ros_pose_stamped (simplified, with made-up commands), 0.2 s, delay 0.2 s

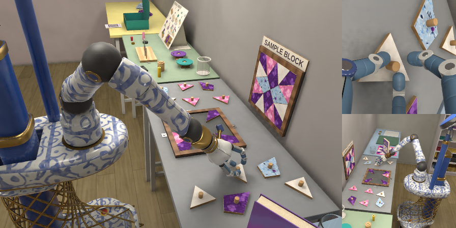R 577 -272 37, 72 -6 -69, 28 -89 37, 26, tips 0 -22 147, 18 10 147, -18 10 147. Base. Camera 166 -861 685, 23 81 -55, 97 -26 2
pose: {position: {x: 0.5769, y: -0.2725, z: 0.0370}, orientation: {x: 0.897, y: 0.206, z: 0.374, w: 0.118}}
gripper: {position: 0.0264}
thumb: {thumb_x: 0.0000, thumb_y: -0.0215, thumb_z: 0.1466}
index: {index_x: 0.0182, index_y: 0.0103, index_z: 0.1467}
middle: {middle_x: -0.0184, middle_y: 0.0104, middle_z: 0.1467}
base: {forward: 0.0000, left: 0.0000, turn_left: 0.000}

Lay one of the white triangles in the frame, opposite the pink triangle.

pose: {position: {x: 0.5807, y: -0.2722, z: 0.0334}, orientation: {x: 0.896, y: 0.206, z: 0.374, w: 0.119}}
gripper: {position: 0.0195}
thumb: {thumb_x: 0.0000, thumb_y: -0.0175, thumb_z: 0.1466}
index: {index_x: 0.0142, index_y: 0.0083, index_z: 0.1467}
middle: {middle_x: -0.0144, middle_y: 0.0089, middle_z: 0.1467}
